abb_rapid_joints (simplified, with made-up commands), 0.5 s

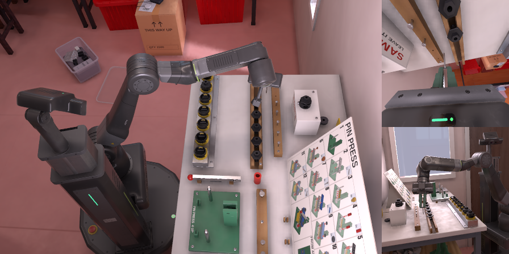R joints 91 41 40 32 83 115, 111 -672 106, 52 -26 -81, 43 90 -1, 9. Torso joints 177. Base. Camera -758 -384 1155, 57 1 -82, -13 -99 -11
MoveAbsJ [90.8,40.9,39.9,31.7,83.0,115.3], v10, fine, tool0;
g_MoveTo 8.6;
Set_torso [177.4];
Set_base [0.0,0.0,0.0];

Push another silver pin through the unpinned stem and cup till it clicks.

MoveAbsJ [80.5,37.3,42.6,12.3,98.6,97.3], v200, fine, tool0;
g_MoveTo 0.3;
Set_base [0.0,-0.1,0.0];
